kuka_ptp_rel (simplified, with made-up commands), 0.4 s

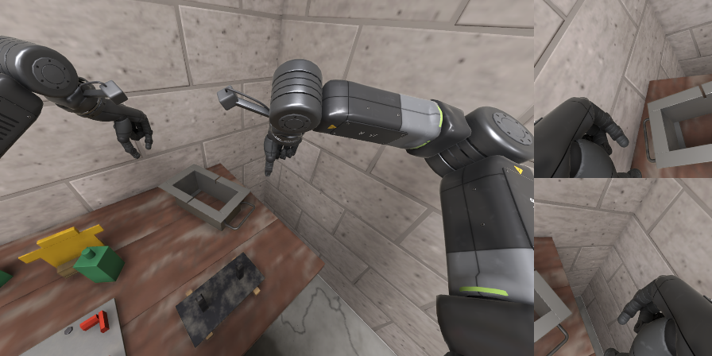R joints 125 46 -89 117 -106 100 -81, 511 -191 261, 6 9 -99, 86 -51 0, 19, tips 15 22 124, 15 68 125, 6 44 74, -10 40 66, -21 39 60. L joints 100 22 -55 68 68 -84 9, 674 106 256, -1 0 -100, -86 52 1, 17, tips 15 -24 125, 15 -67 126, 6 -44 74, -10 -40 66, -21 -39 59. Torso joints 155. Base. Camera 185 -34 526, 69 -32 -65, -36 -93 8

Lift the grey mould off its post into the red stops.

R: PTP_REL {A1 -8.20, A2 -6.84, A3 -7.20, A4 -3.87, A5 -9.00, A6 -1.17, A7 18.13}
R: GRIP(0.0)
R: SET_thumb({thumb_x 0.1, thumb_y -3.9, thumb_z 1.5})
R: SET_index({index_x -0.5, index_y 6.5, index_z 2.3})
R: SET_middle({middle_x 0.1, middle_y 0.0, middle_z 1.7})
R: SET_ring({ring_x 0.1, ring_y -0.1, ring_z 1.7})
R: SET_little({little_x -1.3, little_y 0.0, little_z 0.8})
L: PTP_REL {A1 -5.36, A2 -4.13, A3 0.59, A4 -14.83, A5 5.23, A6 8.01, A7 -23.99}
L: GRIP(13.9)
L: SET_thumb({thumb_x -0.3, thumb_y -3.6, thumb_z 0.8})
L: SET_index({index_x -0.6, index_y -5.8, index_z 0.8})
L: SET_middle({middle_x 0.1, middle_y 0.1, middle_z 0.9})
L: SET_ring({ring_x 0.1, ring_y 0.1, ring_z 0.3})
L: SET_little({little_x -0.7, little_y 0.2, little_z 0.9})
